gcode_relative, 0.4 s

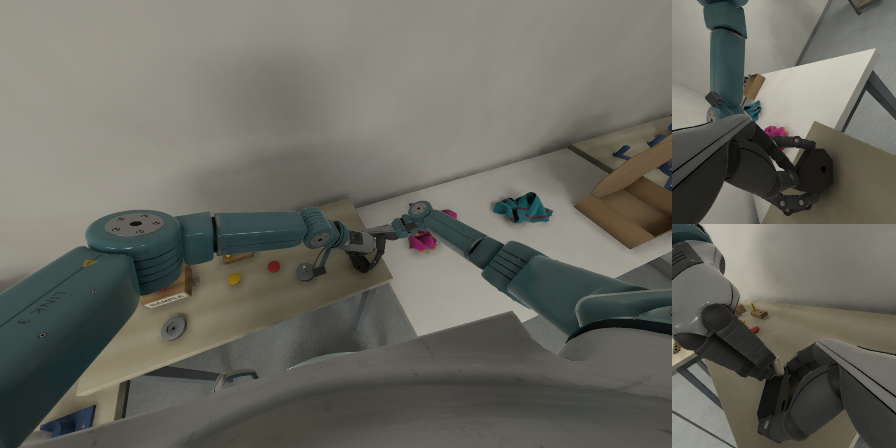R 390 -167 34, -60 58 -55, 76 62 -17, 52, tips 15 12 125, 21 80 125, 4 78 126. L 393 -155 77, 23 -10 -97, 14 99 -7, 0, tips 15 -40 124, 17 -51 124, 6 -44 67. Base. Camera 98 -17 651, 58 -14 -80, -23 -97 0

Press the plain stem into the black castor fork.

T1 G91 G1 X0.0 Y0.0 Z0.0 A0.0 B0.0 C0.0 S36.5
T2 G91 G1 X0.2 Y-0.3 Z1.3 A0.0 B0.0 C0.0 S50.2
T2 M100 (thumb) -1.0 45.9 2.4
T2 M100 (index) -4.0 -46.4 1.9
T2 M100 (middle) 0.0 -1.0 3.6
